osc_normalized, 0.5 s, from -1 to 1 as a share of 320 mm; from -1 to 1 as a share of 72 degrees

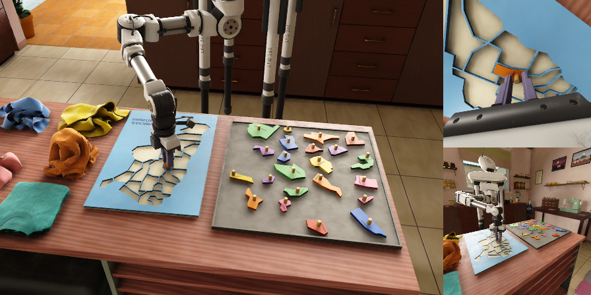R 760 31 810, 0 0 -100, 52 85 0, 20. Base. Camera 1524 566 1631, -70 -32 -64, -41 91 1

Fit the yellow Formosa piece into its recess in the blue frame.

[-0.002, 0.017, 0.069, 0.000, 0.000, 0.000, 0.50, 0.000, 0.000, 0.000]
